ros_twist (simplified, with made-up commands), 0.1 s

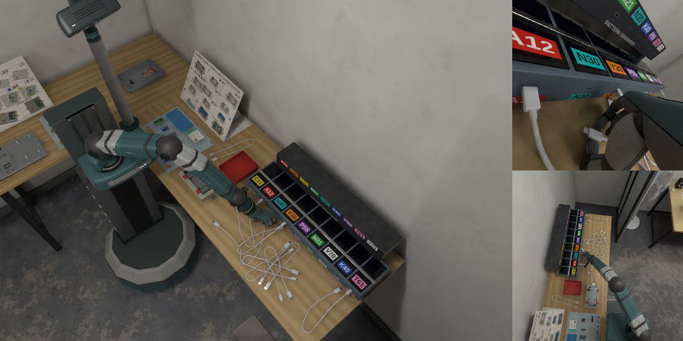R 619 409 -4, 0 0 -100, 82 57 0, 12, tips 18 27 107, 18 66 107, 6 43 74. Base. Camera 1323 -140 1703, -46 34 -82, 63 78 -3

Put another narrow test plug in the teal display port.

twist: {linear: {x: 0.000, y: 0.000, z: 0.000}, angular: {x: 0.00, y: 0.00, z: 0.00}}
gripper: {position: 0.009}
thumb: {thumb_x: 0.002, thumb_y: 0.019, thumb_z: 0.001}
index: {index_x: 0.003, index_y: -0.021, index_z: -0.001}
middle: {middle_x: 0.000, middle_y: 0.000, middle_z: 0.000}
cmd_vel: {linear: {x: 0.000, y: 0.000}, angular: {z: 0.00}}
